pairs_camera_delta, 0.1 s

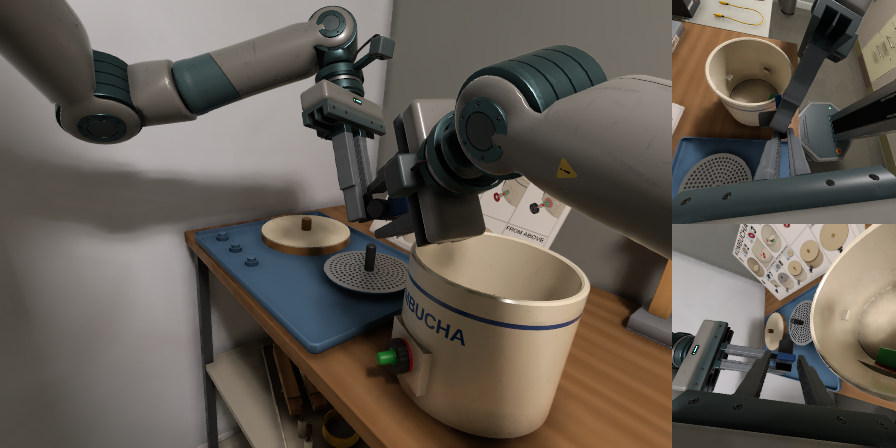R 60 -18 493, -25 20 95, 16 97 -17, 48. L 34 -16 514, 15 97 -17, -65 -3 -76, 12. Base. Camera 355, 6 -94 -35

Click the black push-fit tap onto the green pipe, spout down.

R: position x=+0 y=+0 z=+0 grip=-40 | L: position x=+0 y=+0 z=+0 grip=-12 | base forward=+0 left=+0 turn_left=+0.0
